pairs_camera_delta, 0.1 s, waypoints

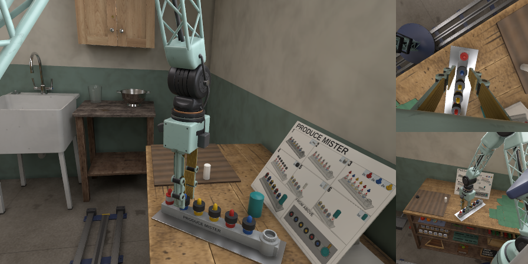R -40 187 767, -6 94 33, 45 -27 85, 45. Base. Camera 1374, 6 -94 -33

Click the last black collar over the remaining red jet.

position x=+2 y=-22 z=-8 rotation rx=+0.2 ry=-0.2 rz=+0.1 | base forward=+0 left=+0 turn_left=+0.0
